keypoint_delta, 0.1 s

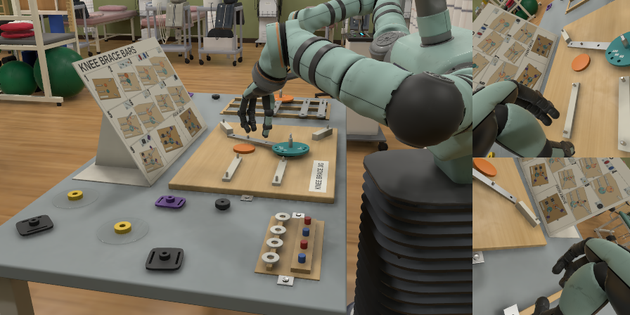R 112 319 1398, 0 100 0, -93 0 -36, 21, tips 13 16 90, 14 63 92, 5 37 63. L 42 292 881, 3 100 -1, 57 -3 -82, 32, tips 13 -17 104, 18 -61 105, 3 -62 105. Base. Camera 432, 0 37 93, 100 1 0

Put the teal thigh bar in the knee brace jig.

R503498552499499496505500505t500500500i500499500m500500500 L505504527495501494506501510t500501500i500498500m500499500 B500500500
